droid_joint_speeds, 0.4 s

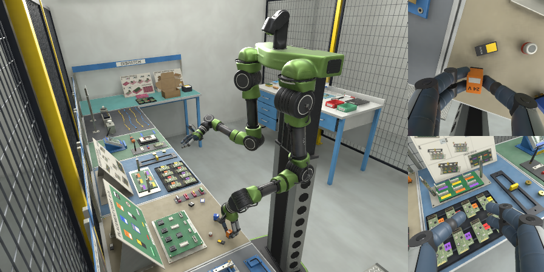R joints 55 -14 119 64 -95 39, 439 -428 1073, 80 -18 -57, -23 -97 0, 30, tips 0 -24 145, 12 23 146, -12 23 146. L joints 13 -19 112 35 -81 99, 370 232 905, 5 8 -100, 43 -90 -5, 14, tips 0 15 144, 12 -17 146, -12 -17 146. Torso joints 780. Base. Camera 701 1094 1866, -23 -87 -43, -96 28 -5

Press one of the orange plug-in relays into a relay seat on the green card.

[0.00, 0.00, 0.00, 0.00, 0.00, 0.00, 0.76, 0.000, 0.000, 0.000, 0.000, 0.000, 0.000, 0.000, 0.000, 0.000, -0.35, 0.01, 0.04, -0.47, -0.08, -1.19, 1.00, 0.000, 0.000, 0.000, 0.000, 0.000, 0.000, 0.000, 0.000, 0.000, 0.000, 0.000, 0.000, 0.000]
